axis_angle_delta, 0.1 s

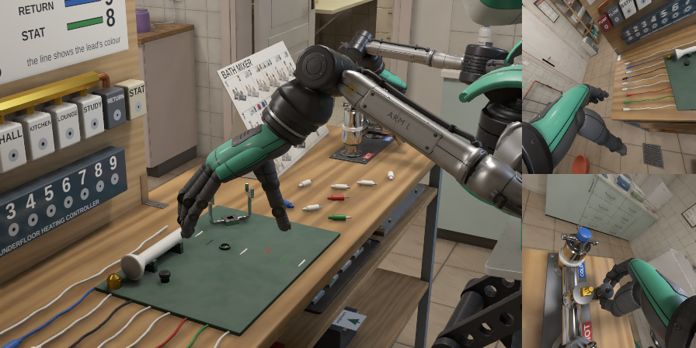R 499 -596 106, 0 1 -100, -58 -82 0, 26, tips 14 27 124, 23 67 125, 6 67 125, -9 41 57, -21 40 52. L 313 494 273, 1 0 -100, -88 -47 -1, 96, tips 15 12 123, 21 -106 124, 4 -106 125, -13 -107 122, -28 -104 102. Base. Camera -104 1175 648, 46 -81 -36, -87 -49 0

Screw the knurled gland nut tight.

right position: 0.0 0.0 0.1; rotation: -0.47 -0.17 -0.86 0.6; gripper: 1.1; thumb: 0.4 1.3 -0.3; index: -0.1 -0.6 -0.2; middle: 0.0 -0.6 -0.2; ring: -0.1 0.1 -0.1; little: 0.0 0.0 -0.1
left position: -0.1 0.0 0.0
base: 0.0 0.0 0.0
